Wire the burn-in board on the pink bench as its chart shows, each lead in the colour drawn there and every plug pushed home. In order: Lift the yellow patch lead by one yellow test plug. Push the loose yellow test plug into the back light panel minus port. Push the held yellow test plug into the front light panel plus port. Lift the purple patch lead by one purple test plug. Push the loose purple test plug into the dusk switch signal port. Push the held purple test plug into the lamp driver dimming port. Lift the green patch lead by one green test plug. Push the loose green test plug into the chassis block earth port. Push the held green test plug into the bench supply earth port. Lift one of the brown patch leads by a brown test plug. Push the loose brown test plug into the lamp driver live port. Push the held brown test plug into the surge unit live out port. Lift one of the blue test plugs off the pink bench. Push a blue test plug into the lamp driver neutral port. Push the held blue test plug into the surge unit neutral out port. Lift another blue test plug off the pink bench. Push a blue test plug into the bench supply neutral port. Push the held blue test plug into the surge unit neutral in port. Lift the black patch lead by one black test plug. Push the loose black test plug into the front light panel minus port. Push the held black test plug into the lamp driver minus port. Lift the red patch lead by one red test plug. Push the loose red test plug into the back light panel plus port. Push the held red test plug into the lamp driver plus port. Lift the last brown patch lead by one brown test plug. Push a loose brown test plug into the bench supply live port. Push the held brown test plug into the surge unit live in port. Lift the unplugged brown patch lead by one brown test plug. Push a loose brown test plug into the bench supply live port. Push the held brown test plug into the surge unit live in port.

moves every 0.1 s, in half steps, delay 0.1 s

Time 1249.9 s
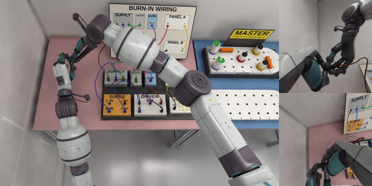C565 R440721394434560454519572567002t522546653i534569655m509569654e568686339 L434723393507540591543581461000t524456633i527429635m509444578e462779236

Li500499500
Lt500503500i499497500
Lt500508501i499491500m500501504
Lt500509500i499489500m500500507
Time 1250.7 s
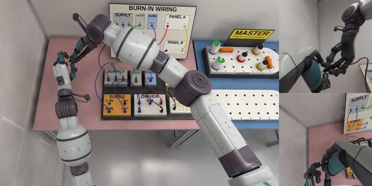C565 R440721394434560454519572567002t522546653i534568655m509569654e568686339 L434723393507540591543581461012t524464633i526418635m509445589e462779236

hold
L497500497m500500501
L485502488
R503498499502498501500 L469506476m500500501
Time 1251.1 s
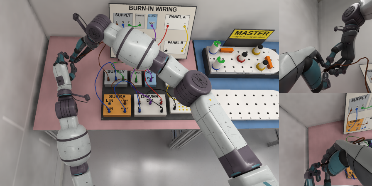C565 R440721394434560454519572567002t522546653i534568655m509569654e568686339 L434723393507541591543581460011t524464633i526420636m509446592e462779236

R518494498504492500500 L448510455498500499500
R534490495512486496500 L439512435496498499500t500502500i500498500
R540492485522472493500 L437512411492494499500t500505500i499495500
R538496473529460490500 L445512394488492498500t500509501i499492500
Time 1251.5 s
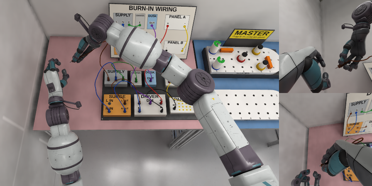C565 R445720393438564453515568572002t522546653i534568655m509569654e572686341 L423725383506542590544580460012t524465633i526418636m509446593e454778226

R533502468532454488500 L453512395488490498500t500509500i499491500
R531502467533454487500e538486512 L459512408488490498500
R531506467533454487500e540484513 L469510433490492498500
R531504467532452488500e541486511 L478506456
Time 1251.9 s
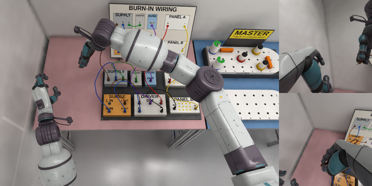C565 R452721387460579454495548587002t522546653i534568655m509569654e581685344 L414728362501549587548576456027t524474633i525409636m509446593e451779209

R531506467532452488500e539490510 L489504479496498499500
R532504465532454488500e539488510
R532506465535454487500e540488508
R532510465533454487500e540488508
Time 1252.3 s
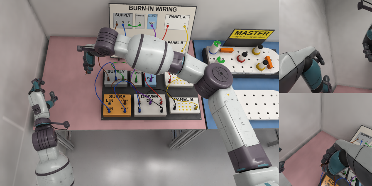C565 R460723380481591464468529590002t522547653i534568655m509569654e589682346 L412729358501551586549575455027t524475633i525408636m509446593e451779204

R530510464532454488500e540488506
R533512463532454488500
R535510464532452488500
R534514466533454487500
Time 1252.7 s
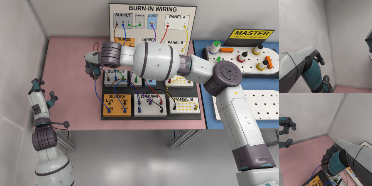C565 R467725373498599485441511580002t522547653i534568655m509569654e597679348 L412729358501551586549575455027t524475633i525408636m509446593e451779204

R534518466533454487500
R534516466532454488500e544486503
R537518465532454488500 L500500500
R536518466532456488500t500507498m500497499
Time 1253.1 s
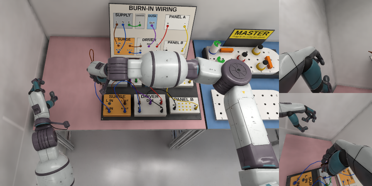C565 R475728368508599510419501558002t522547653i534568655m509569654e606677348 L412729358501551586549575455027t524475633i525408636m509446593e451779204

R530518471527462491500
R523514479520470492500
R513508488510484495500
R504502495503494497500
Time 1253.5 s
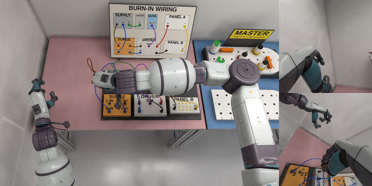C565 R480731363509595530407498536002t522547653i534568655m509569654e614676349 L412729358501551586549575455027t524475633i525408636m509446593e451779204

hold
R499500502
R499504502 L501502503500502500500
R502522501 L505512517493510502500
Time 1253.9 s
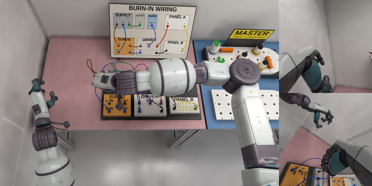C565 R481731363510595530406498535002t522547653i534568655m509569654e614676349 L412729358501551586549575455027t524475633i525408636m509446593e451779204

R500546500501500503500e502522501 L507526533485522501500
R500572500505500504500 L508542552477534500500e392422505
R500588500507502505500 L511554568473542498500e396414532
R502598501507502505500 L516558576468548499500e398400552
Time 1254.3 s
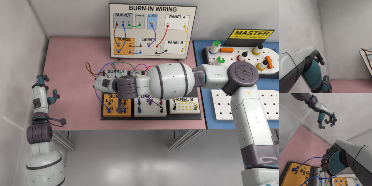C565 R481742363508594532407496535002t522547653i534568655m509569654e615680349 L415736366514561578539569439027t524475633i525408636m509446593e437770203

R502594501507500505500 L516560578466548500500e407396572
R503586499 L515560576466548500500e438416599
R501580498503500503500t501508498i499496498m500496498 L516564576467550498500e479442627
R502576501t501507499i499496499m500497499 L518560577468550499500
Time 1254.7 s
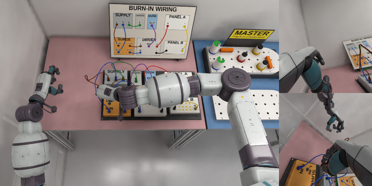C565 R481760363507593535407493536002t522547653i534568655m509569654e615692348 L419749380536576553515552416027t524475633i525408636m509446593e420752218

R499568502t500506499 L519552575470546500500
R500560500t500506498 L518546560474536501500
R501548498t500507498i499495499m500496499 L514532542482526502500
R501524498 L506514519491514501500
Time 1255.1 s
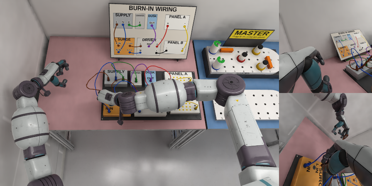C565 R481774363506593536407492536001t522547653i534568655m509569655e614702346 L423760393548584526488535407027t524475633i525408636m509446593e424743247

L502504505
hold
hold
Rt500508498m500495498
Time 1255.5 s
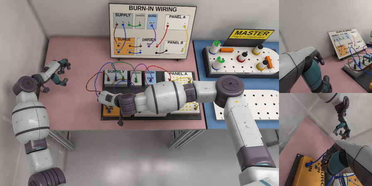C565 R481776362506593536407492536001t522547653i534567655m509569655e615704345 L424761394549584522485533407027t524475633i525408636m509446593e425740253

hold
hold
hold
R501512498497500501500
